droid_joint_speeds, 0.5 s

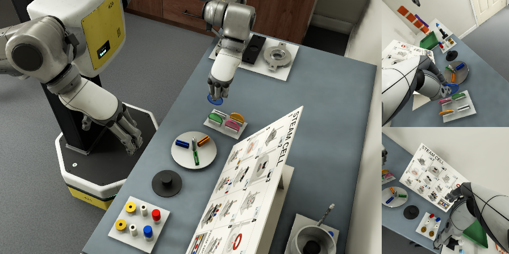R joints 44 125 -15 117 115 -69 29, 461 -475 307, 0 0 -100, 100 0 0, 104, tips 9 -10 133, 25 112 135, 7 113 135, -11 113 131. L joints 83 27 -48 99 91 -76 -2, 581 -128 131, 0 -3 -100, -4 100 -3, 0, tips 17 -44 134, 18 -57 135, 7 -47 72, -11 -44 64. Torso joints 556. Camera 795 -841 933, -23 57 -79, 92 40 1

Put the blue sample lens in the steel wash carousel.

[-0.01, -0.01, 0.02, -0.01, 0.00, -0.02, 0.01, 0.00, 0.000, 0.000, 0.000, 0.000, 0.000, 0.000, 0.000, 0.000, 0.000, 0.000, 0.000, 0.000, 0.15, -0.37, -0.17, -0.11, -0.26, 0.19, 0.33, 1.00, 0.000, 0.000, 0.000, 0.000, 0.000, 0.000, 0.000, -0.002, -0.006, 0.000, -0.002, -0.005, -0.003]
